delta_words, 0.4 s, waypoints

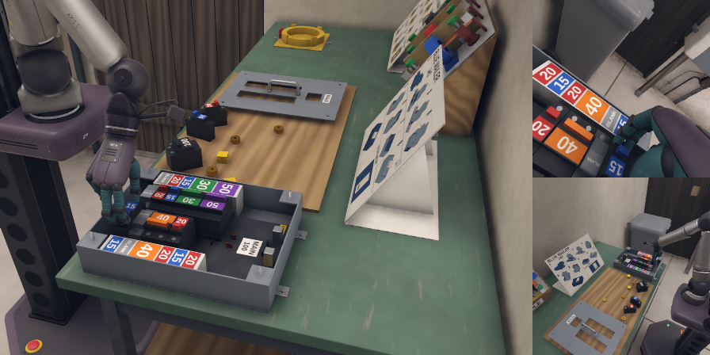R -255 576 738, 3 100 8, -27 8 -96, 36, tips 15 21 124, 24 72 125, 7 72 125, -10 43 56, -22 42 51. Base. Camera 672, 0 56 83, 100 -1 0

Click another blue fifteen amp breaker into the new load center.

R left 1 down 7 near 4 tipnear 1 tipleft 1 close 15t502528492i498485497m499486495r500500500l500500500 B500500500
